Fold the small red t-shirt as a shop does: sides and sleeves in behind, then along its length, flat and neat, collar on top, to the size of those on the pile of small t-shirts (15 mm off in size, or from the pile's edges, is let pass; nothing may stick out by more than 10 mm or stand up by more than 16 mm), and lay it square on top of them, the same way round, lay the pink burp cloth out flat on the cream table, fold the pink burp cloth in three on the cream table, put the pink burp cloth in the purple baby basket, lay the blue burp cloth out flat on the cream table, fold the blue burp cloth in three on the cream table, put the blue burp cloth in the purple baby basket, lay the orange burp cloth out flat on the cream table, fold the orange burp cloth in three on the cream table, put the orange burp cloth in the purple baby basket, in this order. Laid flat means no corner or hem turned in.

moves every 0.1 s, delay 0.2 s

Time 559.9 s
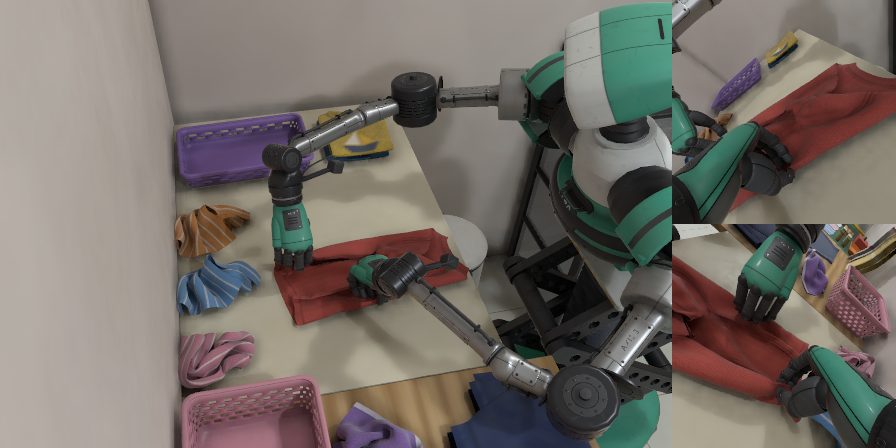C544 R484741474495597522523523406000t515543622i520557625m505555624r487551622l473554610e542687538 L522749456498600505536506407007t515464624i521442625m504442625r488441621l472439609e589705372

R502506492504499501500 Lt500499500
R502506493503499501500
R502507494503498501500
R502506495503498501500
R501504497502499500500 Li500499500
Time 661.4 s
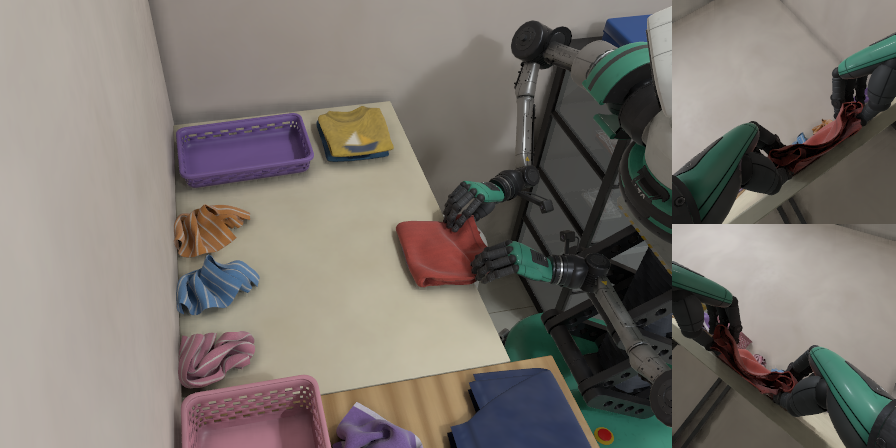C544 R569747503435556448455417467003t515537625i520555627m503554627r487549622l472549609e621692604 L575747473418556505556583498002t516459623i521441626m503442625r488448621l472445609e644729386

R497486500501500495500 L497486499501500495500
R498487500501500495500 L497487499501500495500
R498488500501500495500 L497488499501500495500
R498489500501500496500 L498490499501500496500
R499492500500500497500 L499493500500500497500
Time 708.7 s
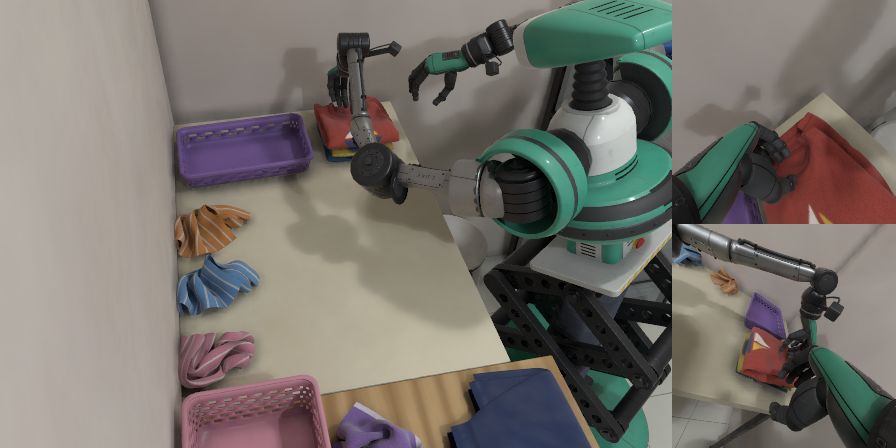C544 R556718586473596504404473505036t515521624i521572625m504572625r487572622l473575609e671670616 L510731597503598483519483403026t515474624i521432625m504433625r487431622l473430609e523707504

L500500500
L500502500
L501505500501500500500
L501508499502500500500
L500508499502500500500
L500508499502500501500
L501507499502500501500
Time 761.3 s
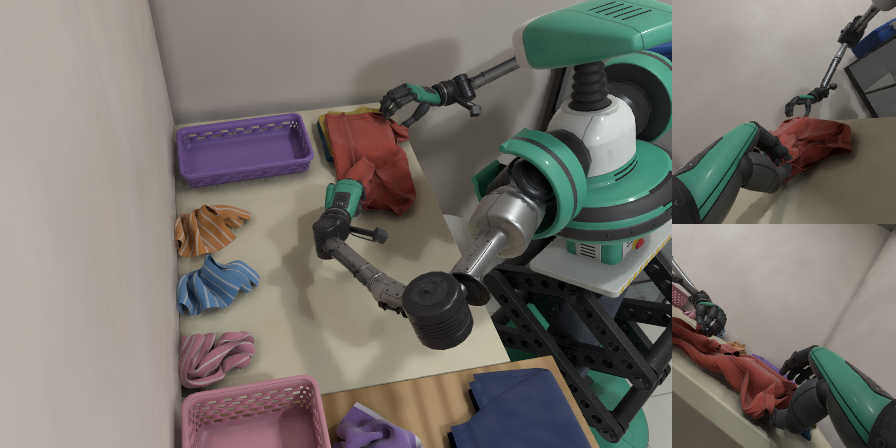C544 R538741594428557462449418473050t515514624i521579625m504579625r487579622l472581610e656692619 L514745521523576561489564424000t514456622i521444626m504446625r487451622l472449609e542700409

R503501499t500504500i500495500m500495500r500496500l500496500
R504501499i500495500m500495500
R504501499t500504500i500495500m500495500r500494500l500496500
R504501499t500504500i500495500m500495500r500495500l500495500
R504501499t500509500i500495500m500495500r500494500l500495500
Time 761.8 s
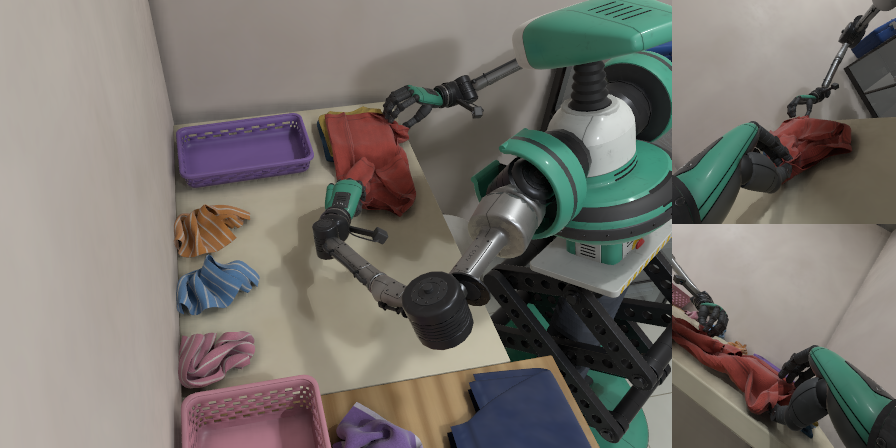C544 R540742593428557462449418473036t515521624i521572625m504573625r487572622l472574609e657692619 L514745521523576561489564424000t514456622i521444626m504446625r487451622l472449609e542700409

R504501500t500504500i500495500m500495500r500494500l500495500
R504501500t500508500i500495500m500491500r500494500l500495500
R503501500t499504500i500494500m500495500r500494500l500494500
R503502501t499504500i500494500m500495500r500494500l501494500
R502503501t500505500i500494500m500495500r500494500l501494500
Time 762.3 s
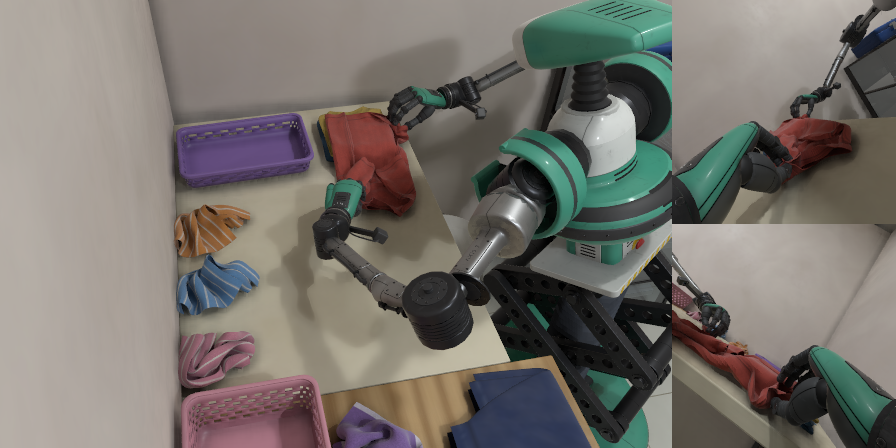C544 R542743593428557462449418473021t516529625i521564626m504565625r487563622l472567609e659693619 L514745521523576561489564424000t514456622i521444626m504446625r487451622l472449609e542700409

R502502501t500505500i500494500m500495500r500494500l500494500
R501501500t500505500i500494500m500495500r500494499l500494500
Rt500505500i500494500m500495500r500494499l500494500
Rt500505500i500494499m500495500r500494500l500494500
R500498501t500506500i500493499m500494500r500495500l500494500
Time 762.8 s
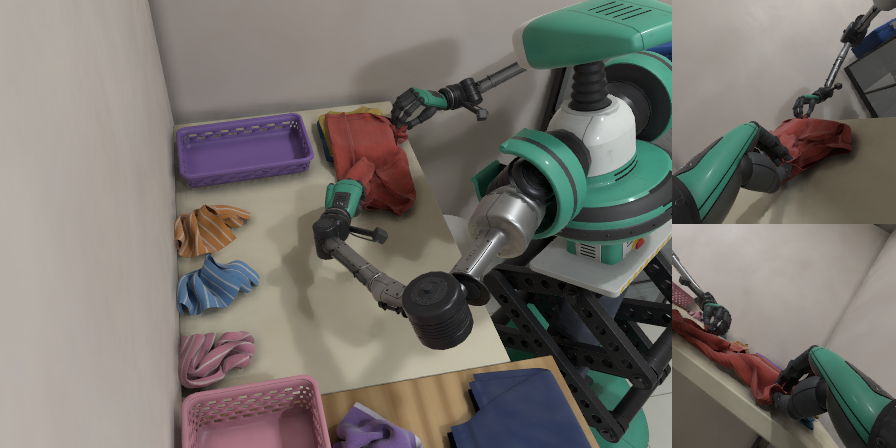C544 R543744593428557462449418473004t515536625i521555626m504556626r487554622l472558610e660693619 L514745522523576561489564424000t514456622i521444626m504446625r487451622l472449609e542700409

R500495503t500507499m500494499l500495500
R500493506t500508499m500495499
R501492507t501509497m500498498
R501492507t502517494i498491497m501496498
R501492506t503525489i498486494m501493496
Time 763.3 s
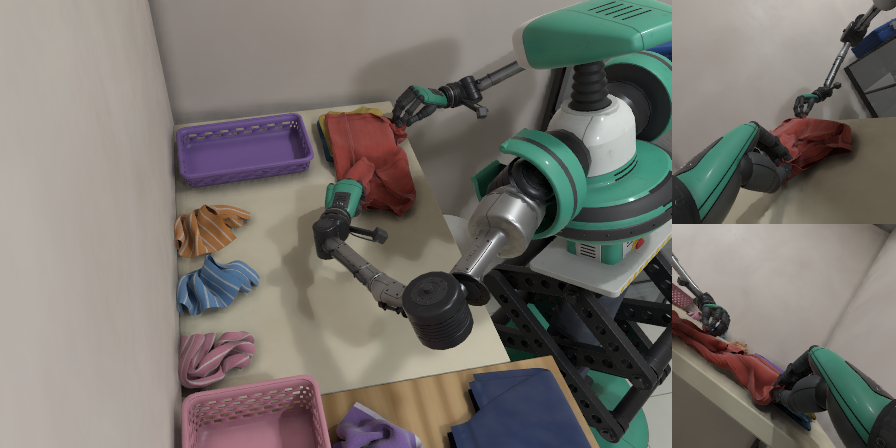C544 R543742594428557462449418473000t515539626i522552626m504550626r487547621l472549610e660692619 L514745521523576561489564424000t514456622i521444626m504446625r487451622l472449609e542700409

R500494504t503526488i498485493m501492496e499493500
R500497502i498485494
Rt503524489
hold
hold
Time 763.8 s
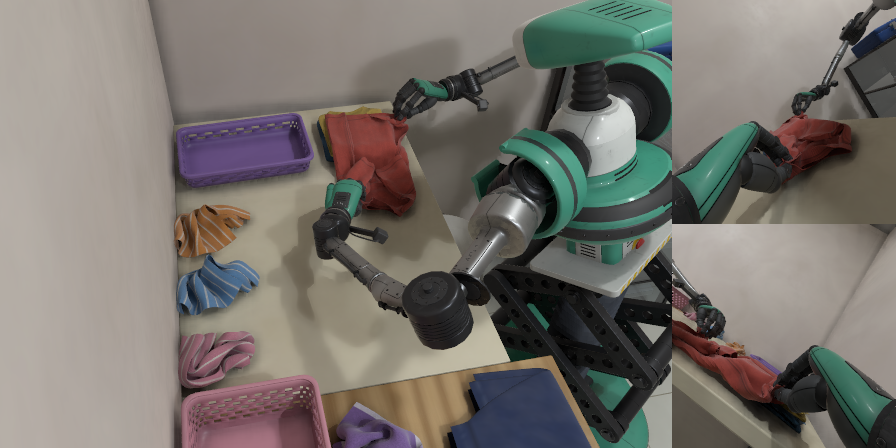C544 R543739597428557462449418473000t515543624i523552626m504550625r487547621l472549610e660690619 L514745521523576561489564424000t514456622i521444626m504446625r487451622l472449609e542699409

hold
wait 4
R501498503501501498500 L500500501
R501496507502502496500
R501494510502502496500 L500499502
R500495511502503495500 L500499502
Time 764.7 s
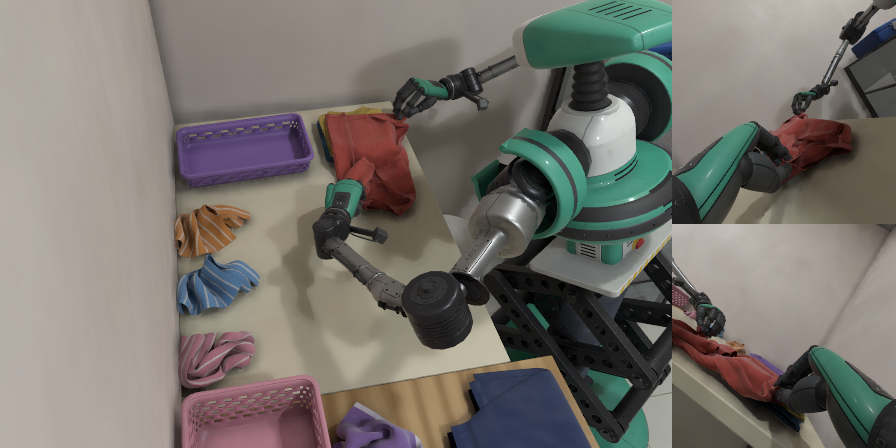C544 R543739598428559463447419473000t514543624i522551626m504550625r487547621l472549610e660689619 L514745522523576561489564424000t514456622i521444626m504446625r487451622l472449609e541699409

R500495512503503494500 L500500503
R499494512503503494500 L500500503
R498494513503504493500e505491499 L500499502
R497494513503506492500 L499499502
R497494512503507492500 L499500502
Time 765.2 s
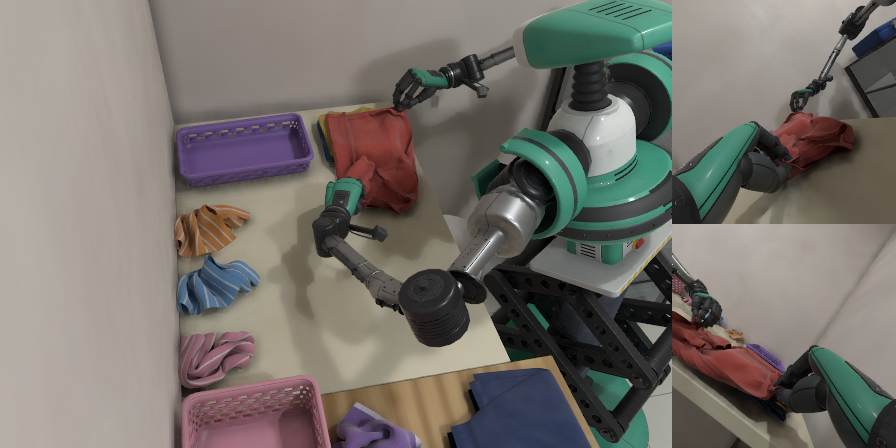C544 R543737604433568469438427472000t514543624i522551626m504550626r487547621l472549610e662684619 L514745523523576561489564424000t514456622i521444626m504446625r487451622l472449609e540699410

R497496510503506493500 L500500502
R497496508502506494500 L500500502
R497497507502505494500 L500500502
R498498505501503496500
L500499500
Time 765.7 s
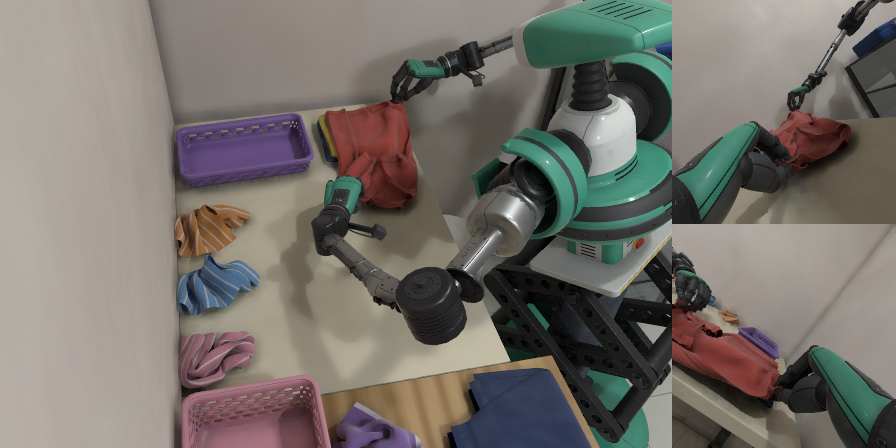C544 R541735610440577480426437476000t514543624i522551626m504550626r487547621l472549610e662678619 L514745524523576561489564424000t514456622i521444626m504446625r487451622l472449609e539699411

hold
hold
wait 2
R497494499501501496500
R494490498502502492500
R491487497503502491500
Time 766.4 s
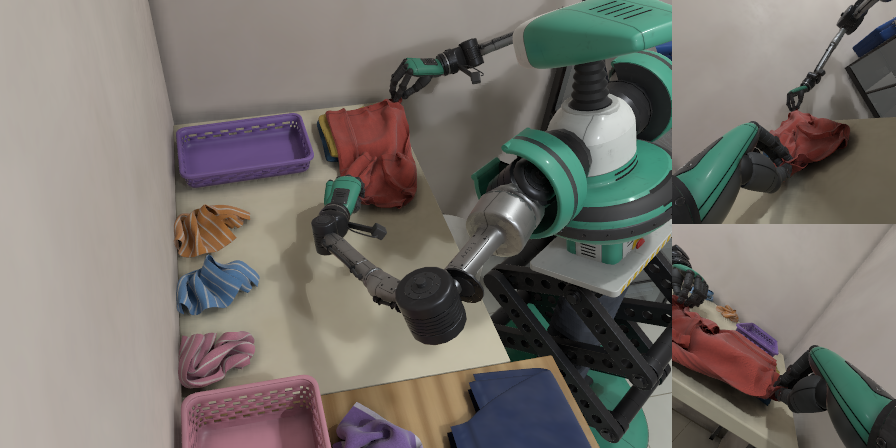C544 R541735612442579482424439477000t514543624i522551626m504550626r487547621l472549610e662676618 L514745524523576561489564424000t514456622i521444626m504446625r487451622l472449609e539699411

R491488497503502490500e482470490
R490489497503502488500e479468487 L499500500
R489491497503502487500e473467483
R487492496503502487500e468467479
R485495496503501486500e468475479
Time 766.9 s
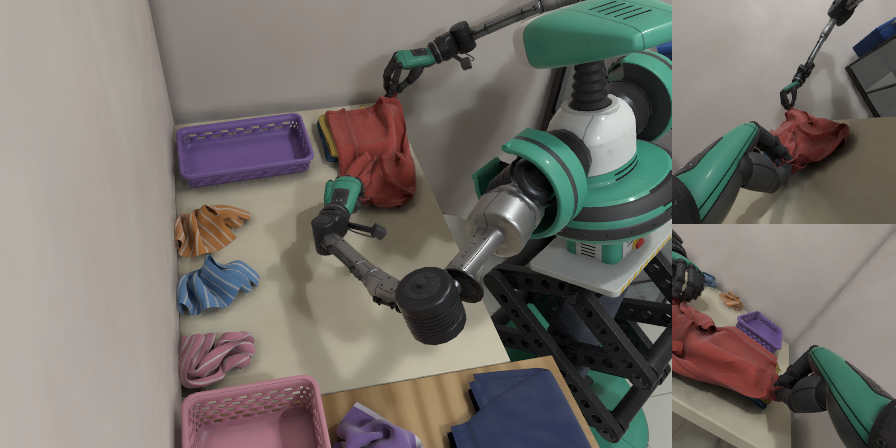C544 R537730611458590489413456477000t514543624i522551626m504550626r487547621l472549610e653662614 L513745524523576561489564424000t514456622i521444626m504446625r487451622l472449609e539699411

R483494496504501485500e469483481 L499499500
R483497496504501484500e468489481
R482497496503502485500e467492480
R482499495503502484500e465498480 L500500499
R483499495503501484500e466502480 L499500499
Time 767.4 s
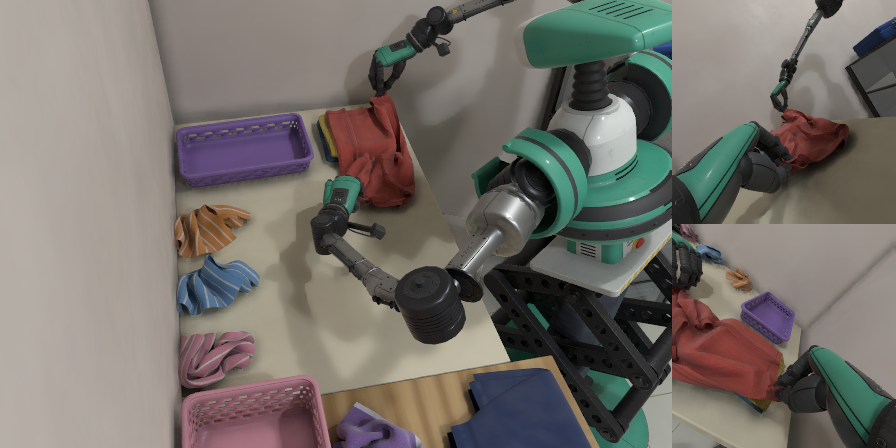C544 R530728610484599496404483477000t514543624i522551626m504550626r487547621l472549610e637650603 L513745524523576561489564424000t514456622i521444626m504446625r487451622l472449609e539699411

R485501496503501485500e467506481
R487503497503501486500e469511484
R488506498503500487500e470516485 L500499500
R489508498502500488500e473521488
R490509498502500489500e476524490
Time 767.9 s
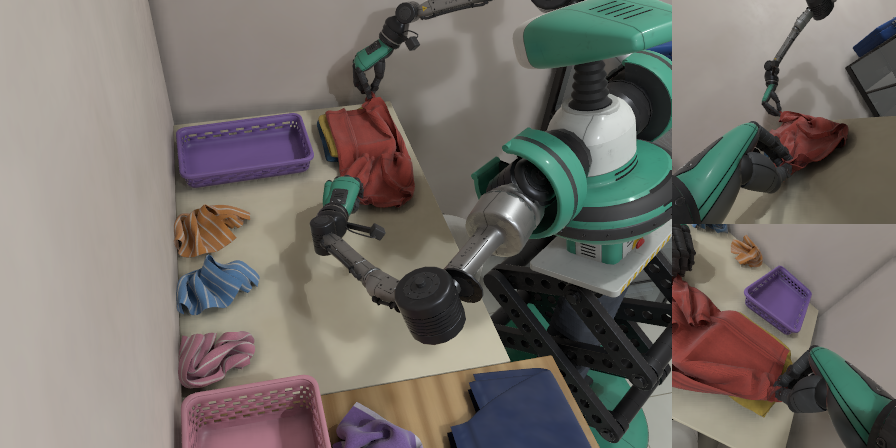C544 R523728608511599502403512480000t514544624i522551626m504550626r487547621l472549610e619653594 L513745524523576561489564424000t514456622i521444626m504446625r487451622l472449609e539699411

R491508498502500490500e477525490
R493508498502500491500e478527490
R496506499502500494500 L499500500
hold
L501500499
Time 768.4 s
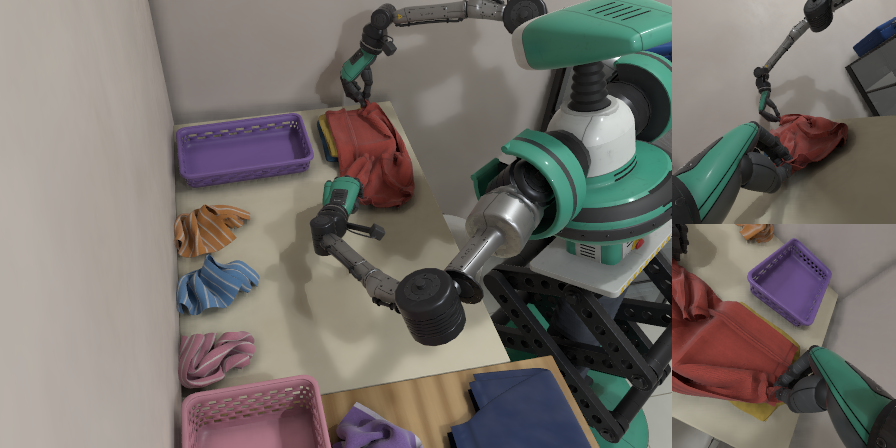C544 R519733607530595506407530480000t514544624i522551626m504550626r487547621l472549610e606666588 L513745524523576561489564424000t514456622i521444626m504446625r487451622l472449609e539700411

hold
hold
hold
L501500497
L501500495
L501500494
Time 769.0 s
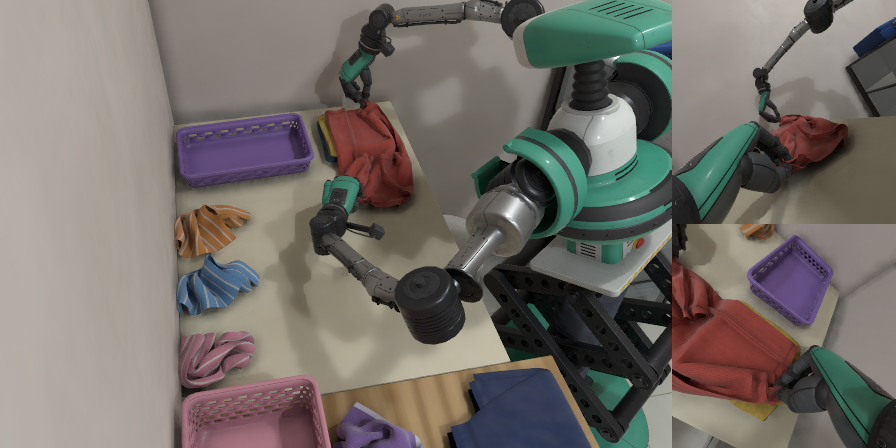C544 R519733608530595507407531481000t514544624i522551626m504550626r487547621l472549610e605667587 L513745524523576561489564424000t514456622i521444626m504446625r487451622l472449609e539699411

L501500495
L501499498t502490496i499510496m500503498r500498500l500497500
L501497502t501500500i500504498m500499500r500494500l500495500
L501496504t501513502i500494499m500491500r500486500l500489500
L501496505t501509502i500499499m500497500r500493500l500495500
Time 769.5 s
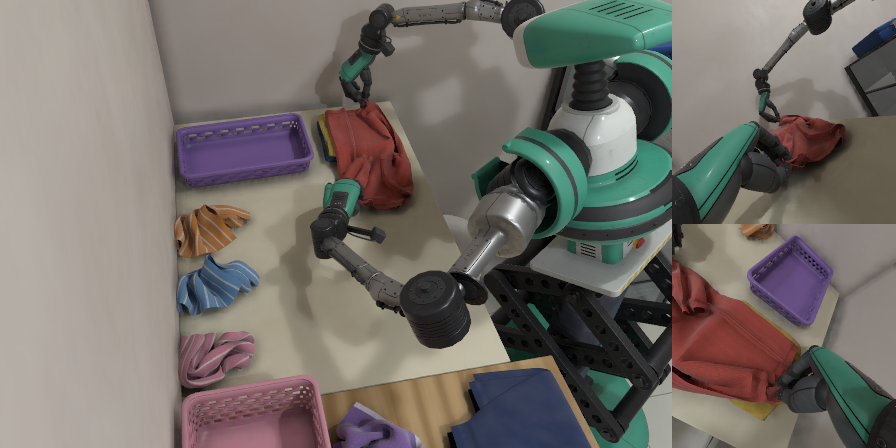C544 R519733608530595507407531481000t514544624i522551626m504550626r487547621l472549610e605667587 L513745522523576561489564424000t514456622i521443626m504446625r487450622l472448609e541700410

L501495505t500513502i500492500m500493500r500492500l500493500
L501495502t500505500i500497500m500498500r500497500l500495500
L500494491t500508500i500492500m500492500r500492500l500492500e509507495
L498491481t500508500i500491500m500491500r500491500l500491500
L498483484497501501500l501491500
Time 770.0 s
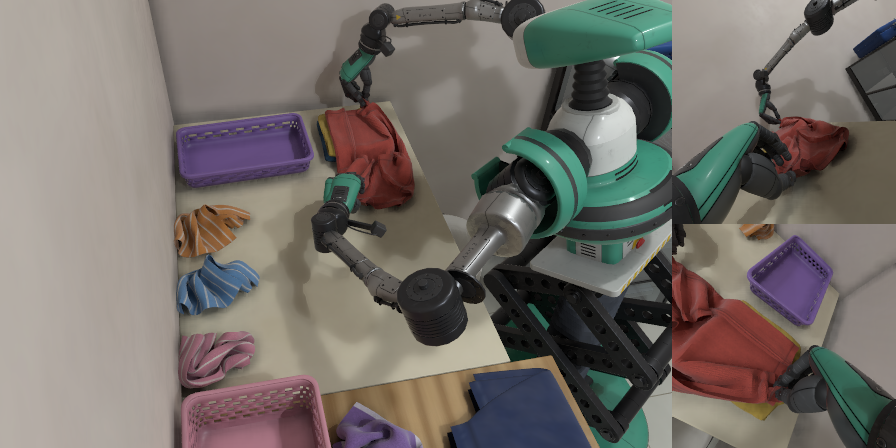C544 R519733608530595507407531481000t514544624i522551626m504550626r487547621l472549610e605667587 L513743524523576561489564424017t515469624i521438625m504438625r487438622l472437609e540699410

L501475493494503503500
R502498501499500502500 L503469499492504504500
R504495501499500504500 L503468501491505505500
R506492501499500506500e517486515 L505473505491507506500
R506492501499500507500e520488515 L507481509492509506500i500501500m500501500l500501500
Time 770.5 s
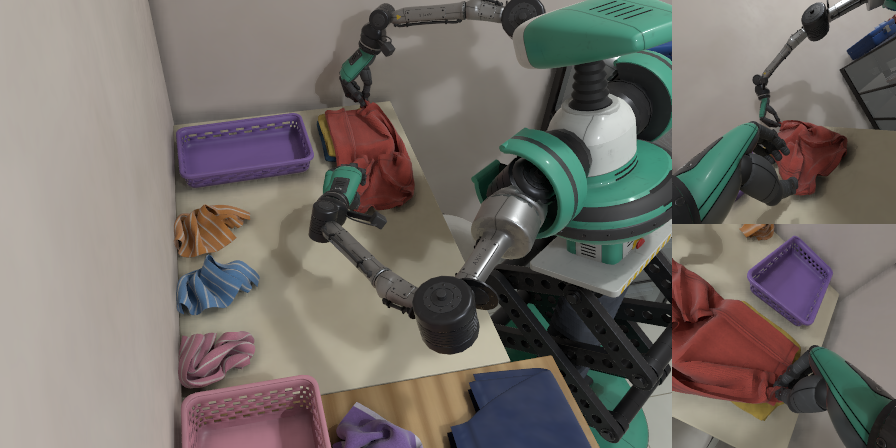C544 R519733608529595506407530480000t514544624i522551626m504550626r487547621l472549610e606666587 L513733518522581555485558420033t515477624i521429625m504429625r487429622l473426609e545699407

R506493502498500507500e520489514 L510486516492511506500
R507492501498500507500e522489514 L513488523492512507500t500499500r500501500
R508493501498500508500e523492516 L517489529491513507500
R509493502498500509500e523493516 L520490533491513507500i500501500m500501500l500501500
R510496502498500509500e524494515 L520493537491513508500t500496499
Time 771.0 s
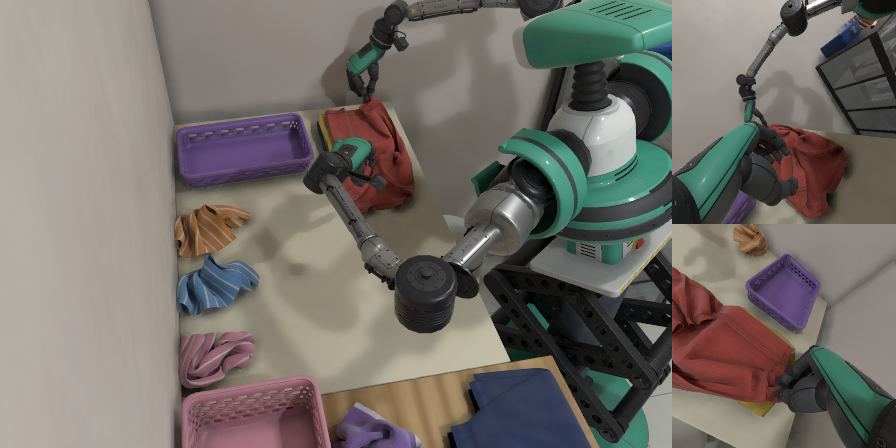C544 R522729608518598504404518480000t514544624i522551626m504550626r487547621l472549610e616660595 L517724524520591538465542417033t515477624i521429625m504430625r487429622l473427609e535693414

R510494502498500509500e524493513 L520493538492512508500t500499500
R511497502498500509500e524498514 L520497536493512507500
R511498502498499509500 L518499534493512507500
R511499502498499508500 L516501533494512506500t500501500
R511498502498499508500 L516502532496512506500e489482546
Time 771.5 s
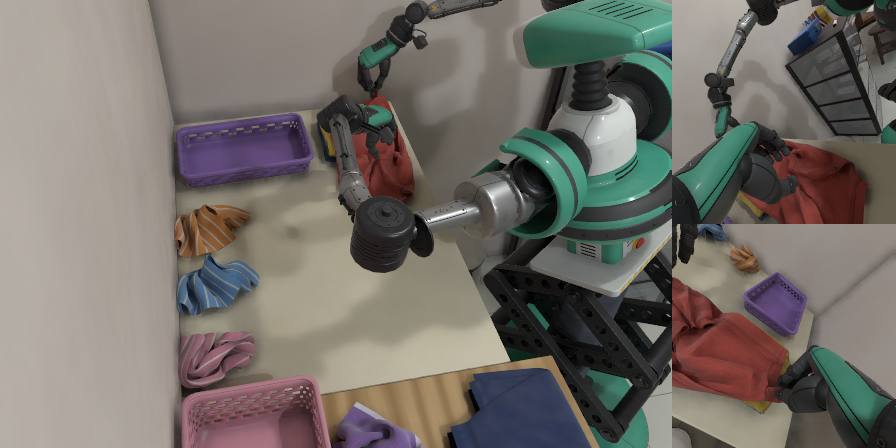C544 R526727609501600500402501479000t514543624i522551626m504550626r487547621l472549610e628656603 L527720543514597518441523423030t515475624i521430625m504431625r487430622l473428609e519680435

R511499502498499508500 L516503531496511505500e493484545
R511499502499499508500 L515503530496510505500e496487545
R511500502499500507500 L513506529497510505500e499490543
R509499502499500506500 L512506529497509504500
R509499501498499506500 L512506528497509504500
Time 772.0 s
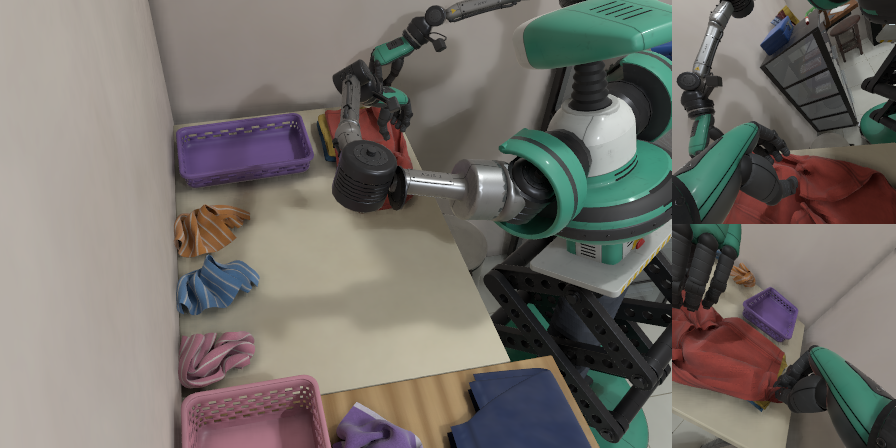C544 R531727610486599497404486477000t514543624i522551626m504550626r487547621l472549610e640658609 L535722559506600506424508436030t515476624i521430625m504431625r487430622l473428609e513672460

R509501501498499505500 L512507525497508504500
L507504516
R501499500500500501500
L500499499501500500500
hold
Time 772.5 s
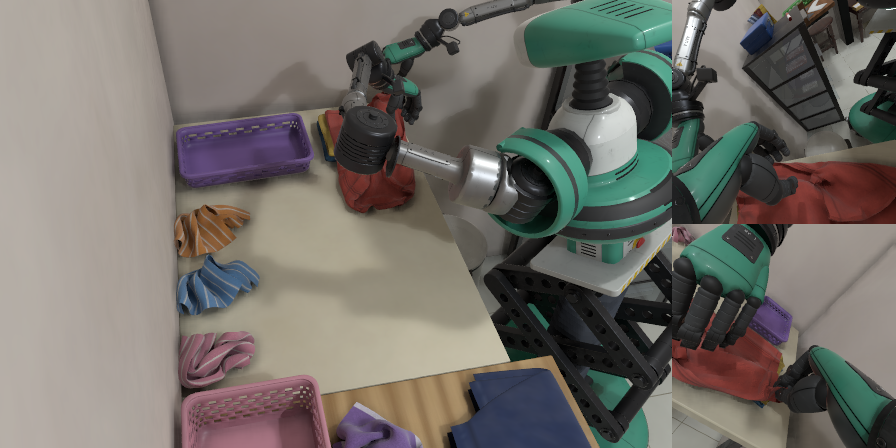C544 R535727610477597494406476477000t514543624i522551626m504550625r487547621l472549610e648661613 L540725573500600499415500447030t515476624i521430625m504431625r487430622l473428609e514670480

hold
hold
hold
hold
L502502505499504503500r500501500
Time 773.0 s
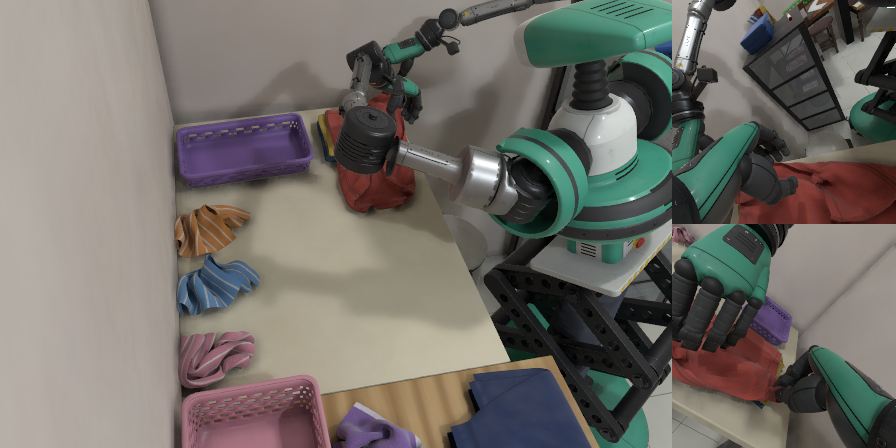C544 R535727610477597494406476477000t514543624i522551626m504550625r487547621l472549610e648661613 L540725573500600500415500447030t515476624i521430625m504431625r487430622l473428609e514670480

L505505510498508506500t501496499i500501500l500501500
L507508512497510507500t500499500
L507509511497511507500t500497500
L506512510496512509500t500501500m500501500e510496525
L506514508496512509500t500498500i500501500e511496526
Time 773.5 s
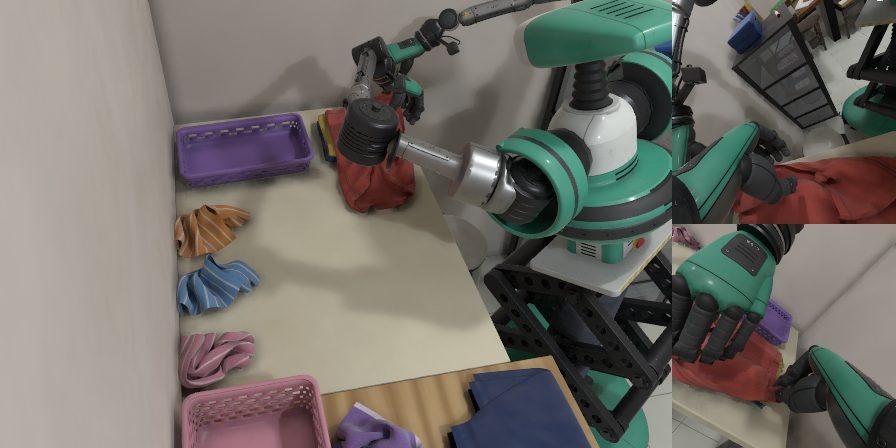C544 R535727610477597494406476477000t514543624i522551626m504550625r487547621l472549610e648661613 L542727576494600498411493455028t515474624i521431625m504431625r487431622l473429609e516669487

L505516505497509507500t500501500e508499519
L503518502499506504500
L501520500
L501520500
L501519500i500499500
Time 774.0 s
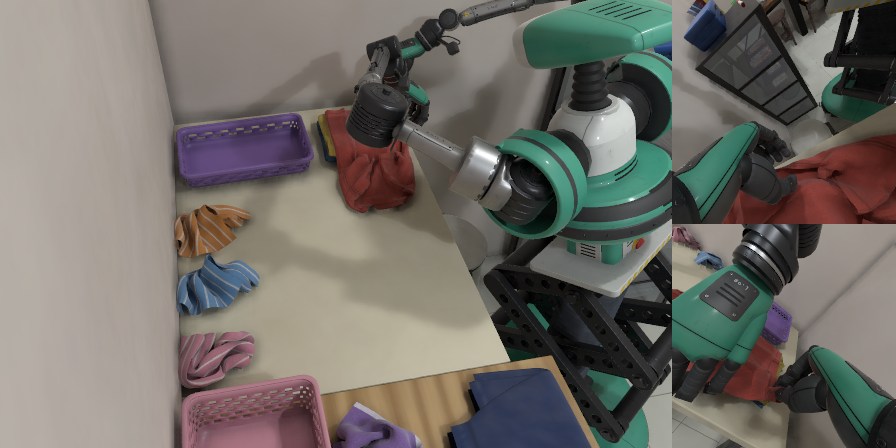C544 R535727610477597494406476477000t514543624i522551626m504550625r487547621l472549610e648661613 L544735579481598494406480473027t515474624i521432625m504432625r487431622l473429609e520669497

L501517500
L500510500
L500504500
hold
hold
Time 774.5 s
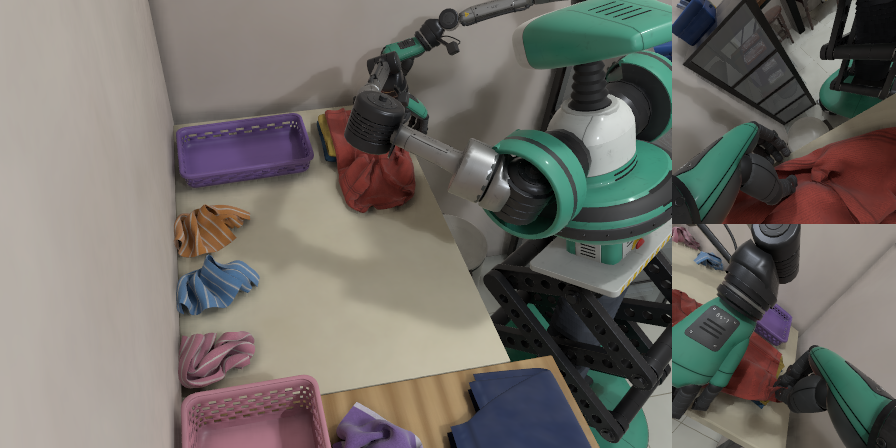C544 R535727610477597494406476477000t514543624i522551626m504550625r487547621l472549610e648661613 L544744579481598494406480473028t515474624i521431625m504432625r487431622l473429609e519674499

L500500500501500497500i500501500r500501500l500501500
L500501500502500494500t500497500r500505500l500505500e498504498
L500503499502500492500t500499500m500501500r500501500l500501500
L501503499502500493500t500497500i500501500r500504500l500504500
L500502499501500495500t501491498i500505499m500503500r500503500
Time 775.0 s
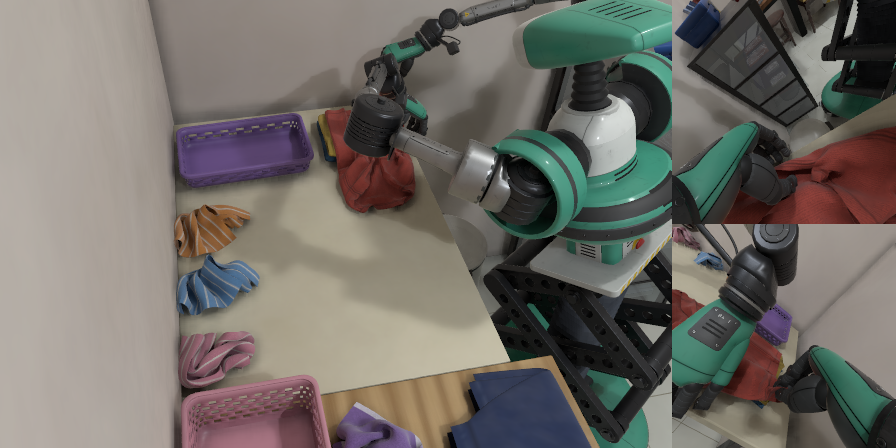C544 R535727610477597494406476477000t514543624i522551626m504550625r487547621l472549610e648661613 L544745580485599496405484473027t515474624i521432625m504432625r487432622l473430610e518675498

L498500500t500497500i500504500m500504500r500504500l500504500
Lt500498501m500504501
L499500499t499500501i500502501m500504500r500504500l500504500
L499500499t500498500i500503500m500505500
L498499499t500496500i500504500m500505500r500505500l500505500
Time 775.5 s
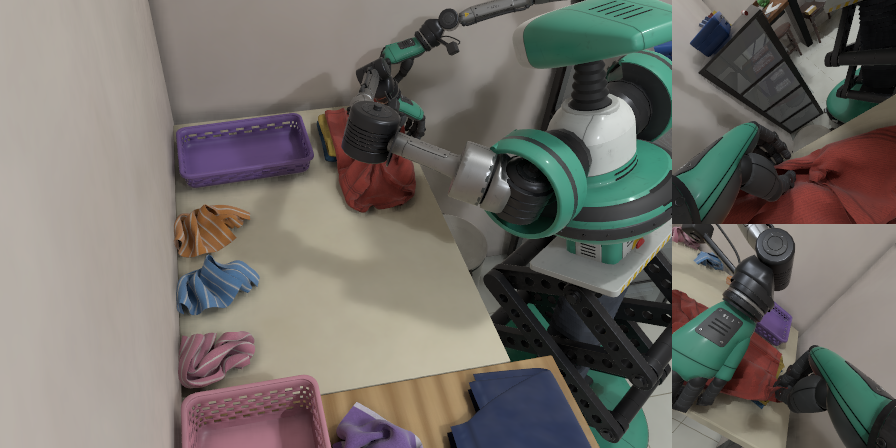C544 R535727610477597494406476477000t514543624i522551626m504550625r487547621l472549610e648661613 L544746579492600498404492473018t515469624i521436625m504436625r487437622l472435610e517678496

L498499499t500496500i500505500m500505500
L498499499i500504500m500505500r500505500l500505500
L498499499t500496500i500505500m500505500r500506500l500506500
Lt500496500i500505500m500505500r500506500l500506500
L499500500t500496500i500505500m500506500r500506500l500506500
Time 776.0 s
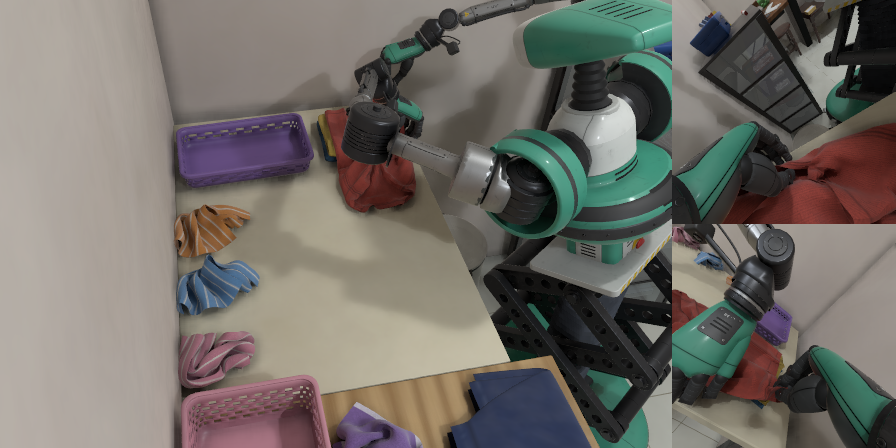C544 R535727610477597494406476477000t514543624i522551626m504550625r487547621l472549610e648661613 L543746579492600498404492473007t515464624i521442625m504443625r487443622l472441610e517678496

Lt500495500i500505500m500506500r500506500l500505500
Lt500495500i500506500m500506500
L500498500t500493500i500507499
L500495500500500499500t501490497m501504498
L499490499501500498500t502480493i499511496m501507496
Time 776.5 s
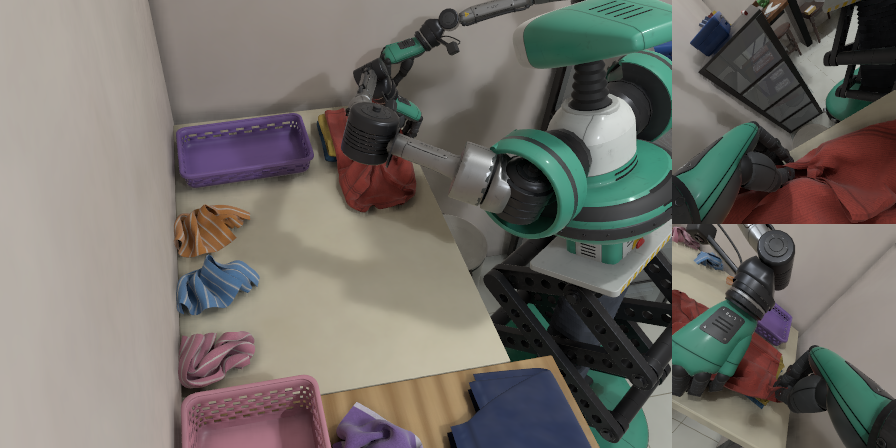C544 R535727610477597494406476477000t514543624i522551626m504550625r487547621l472549610e648661613 L542746579492600498404492473000t515463626i521446626m503449627r487452622l472450610e517678496

L499487499501500497500t503472488i498515494m501510495
L498485499501500497500t503471488m501510495
L498485500501500497500
L498484500501500497500
L499486499500500497500e500495498
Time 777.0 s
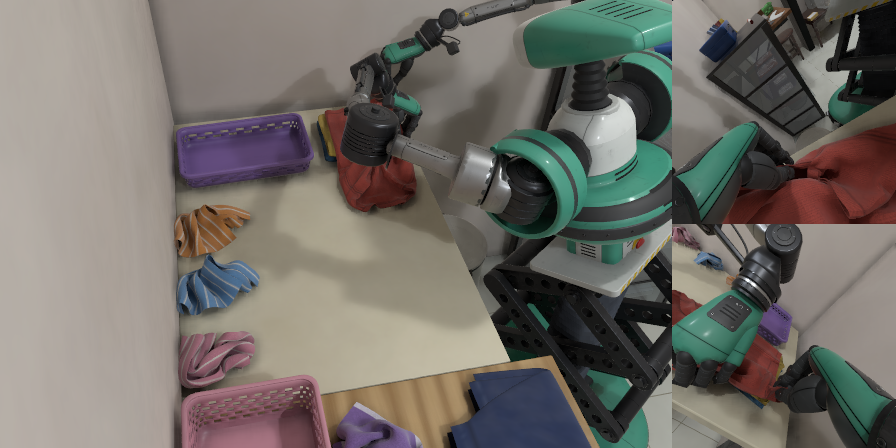C544 R535726610477597494406476477000t514543624i522551626m504550625r487547621l472549610e648661613 L542741579496600499404495473000t514462626i520448626m503450627r487453622l472451610e516678494

L499488499500500498500
hold
L500497500500500499500
L500499500
hold
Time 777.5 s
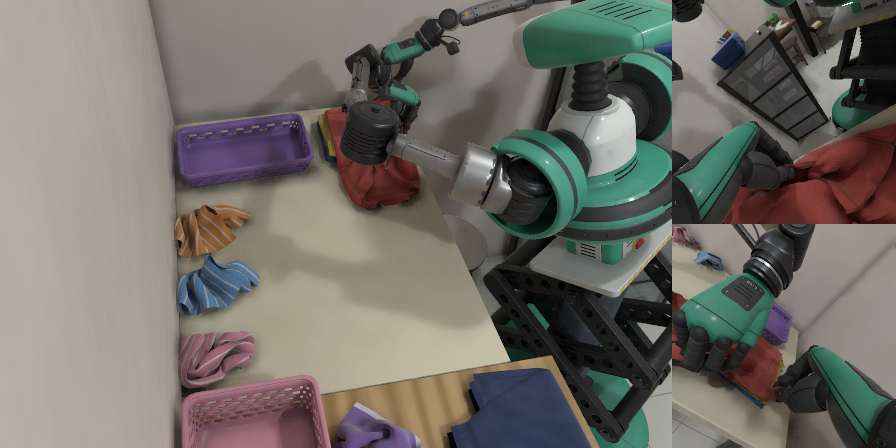C544 R535727610477597494406476477000t514543624i522551626m504550625r487547621l472549610e648661613 L541735578500600500404500473000t514462626i520448626m504450627r487453622l472451610e516676493

hold
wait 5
R498498499501500498500 L500495499
R495496499501500496500 L499490499501500499500
R492494498501500495500 L498487499501500498500
R492495498501500494500 L497487498501500498500
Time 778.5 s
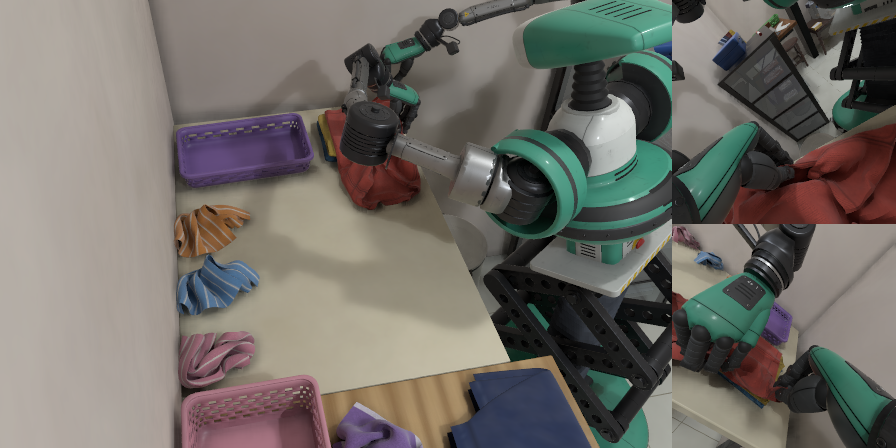C544 R535726610478597495405477477000t514543624i522551626m504550625r487547621l472549610e647661612 L541734578500600500404500473000t514462626i520448626m504450627r487453622l472451610e516676493

R491497498501500494500 L496488498500500498500
R491499498502500494500 L495489498500500497500
R489500498502501493500 L494491498501500497500
R488499497502501492500 L492493497501500496500i500516494
R487499497501501492500 L489495497502500494500
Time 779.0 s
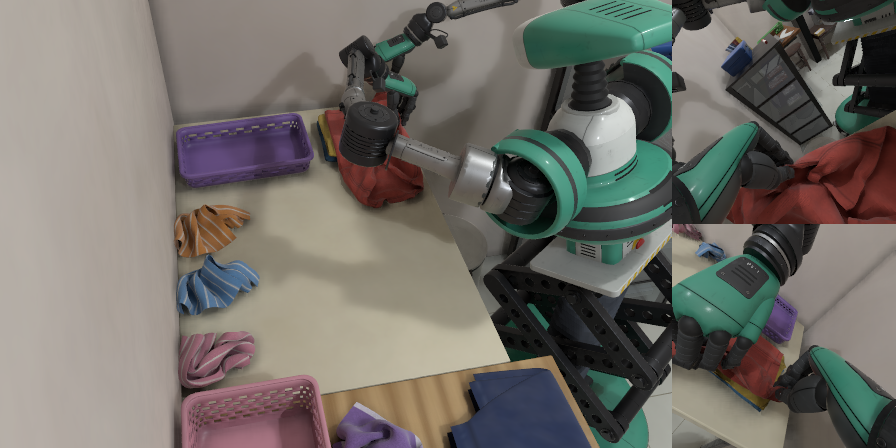C544 R531725610488599497404488477000t514543624i522551626m504550625r487547621l472549610e639657608 L540728578505600501404505473000t514462626i520448626m504450627r487453622l472451610e516675492

R487500497501502492500 L487496497502500492500e497513495
R488501497502502492500 L485498496502500490500t503471488i495511495e496521496
R490501497502501493500 L484499496503500490500e497522496
R491504498502500493500 L485501496503500490500e498520498
R492504498502500493500 L487501497503500491500i498514494e499516500
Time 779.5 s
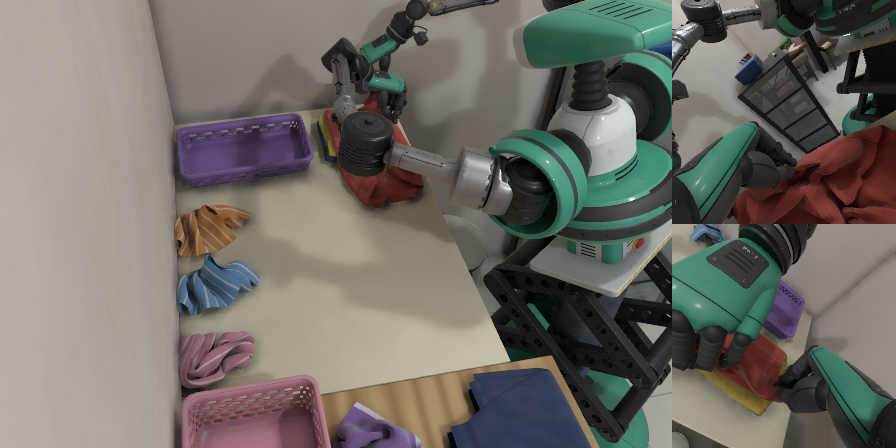C544 R525725609503600500402503479000t514543624i522551626m504550626r487547621l472549610e626656601 L534725576517598505405517473000t514461626i524452625m504450627r487453622l472451610e514681489

R493508498502500493500e482513493 L490506498502500492500e500516501
R493508499501500494500e484515495 L491508499502500492500e501515502
R494509499501500494500e485515495 L493509499502500493500e501515503
R495509499501500495500 L494510498501500494500e501515503
R496508498501500495500 L494511498501500494500e502515503
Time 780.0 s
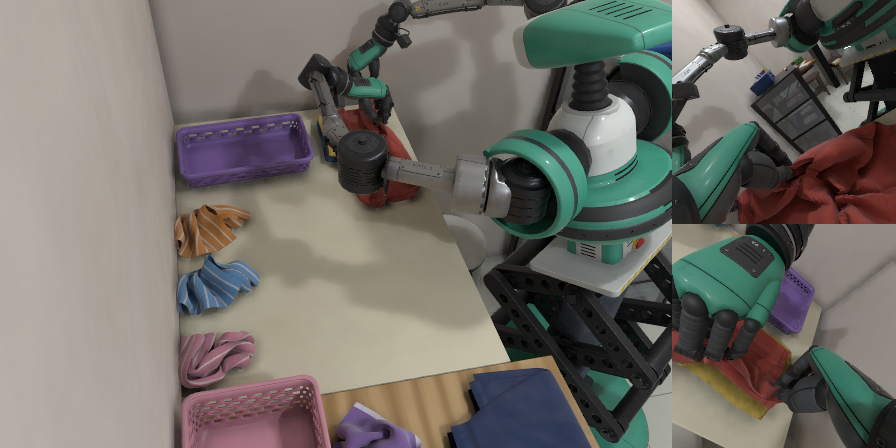C544 R521728608516599503403516480000t514544624i522551626m504550626r487547621l472549610e617661597 L528727575533594510410534474000t511461625i517450625m504448628r487453622l472451610e514690489

R497508499501500495500 L495511499501500494500e503514502
R498505500501500497500
L500502500
hold
hold
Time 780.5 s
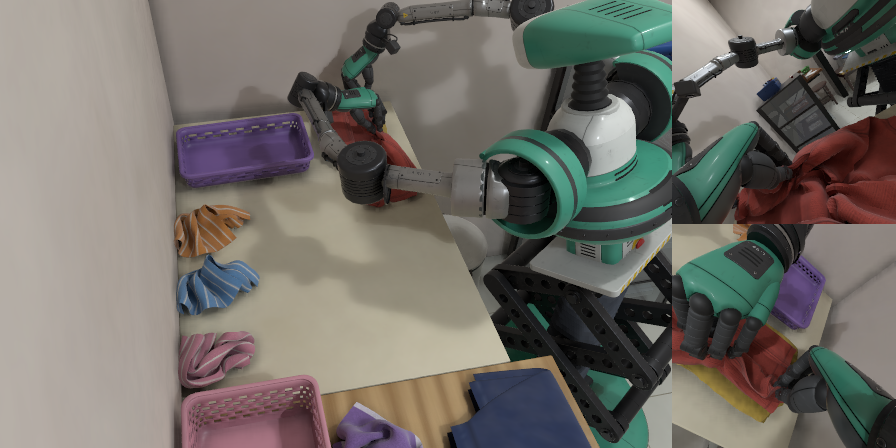C544 R519732607524597505405525480000t514544624i522551626m504550626r487547621l472549610e610667593 L526732574542590512414544475000t511461625i517450625m504448628r487453622l472451610e515697490

L500500499501500500500
hold
R500498499 L500499500
R500495499e501503503 L500495500499500501500
R499491500500500501500 L499490499499500502500
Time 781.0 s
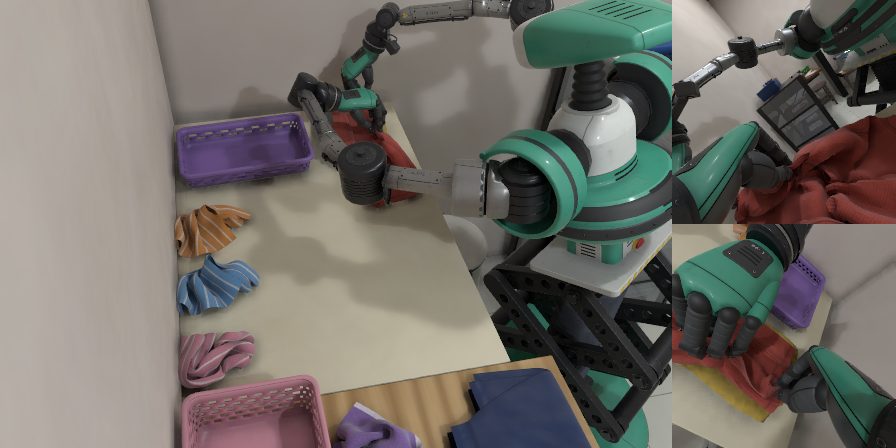C544 R519732607524597505405525480000t514544624i522551626m504550626r487547621l472549610e610667593 L526732574542590513414544475000t511461625i517450625m504448628r487453622l472451610e515697490

R498488501 L498488499499501502500
R497487500499500502500 L497487499499500502500
R495487499 L495486499499500503500
R494486499500500501500 L494486498500500503500
R493487498500500501500 L493487498
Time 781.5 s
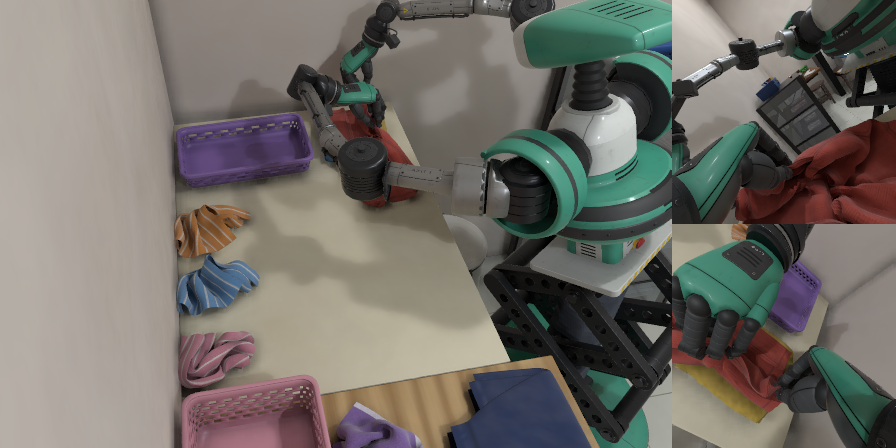C544 R518727607522597505405523480000t514544624i522551626m504550626r487547621l472549610e611667594 L525728574540591511412541475000t511461625i517450625m504448628r487453622l472451610e515695490

R492488498 L492488497500500499500
R491490499 L491489497500500497500
R491491499 L491491498501500497500
R491492499 L491492498501500497500
R493494499 L492493497
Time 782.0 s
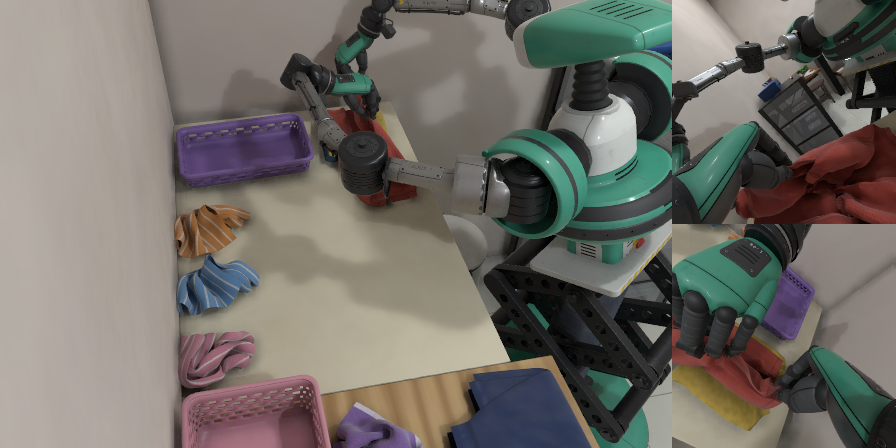C544 R514721606521598504404521480000t514544624i522551626m504550626r487547621l472549610e607668589 L521721573539591511412541475000t511461625i517450625m504448628r487453622l472451610e515692491

R496497499 L495496498500500499500
hold
hold
hold
hold
